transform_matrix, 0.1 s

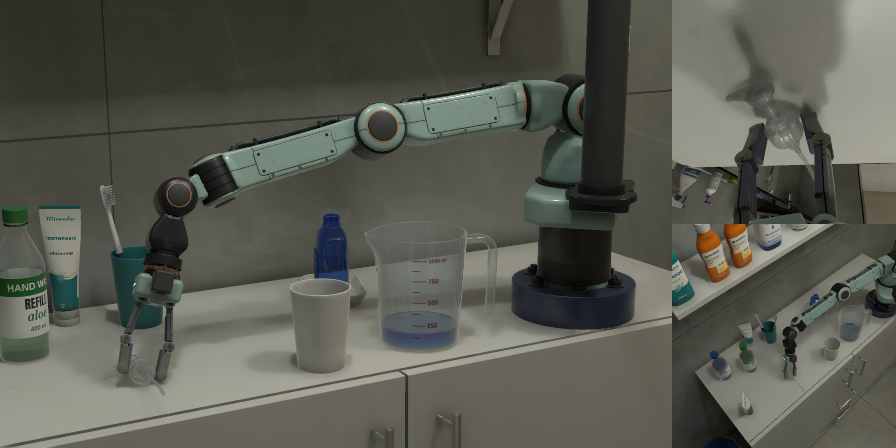R 450 422 24, 2 46 -89, -82 -49 -28, 32. Camera -149 1534 477, 30 -93 -23, -95 -31 -1
matrix: 0.565 -0.825 0.024 0.450 -0.739 -0.493 0.458 0.422 -0.366 -0.277 -0.888 0.024; gripper: 0.032

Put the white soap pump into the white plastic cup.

matrix: 0.565 -0.825 0.025 0.450 -0.739 -0.493 0.459 0.422 -0.366 -0.278 -0.888 0.024; gripper: 0.028
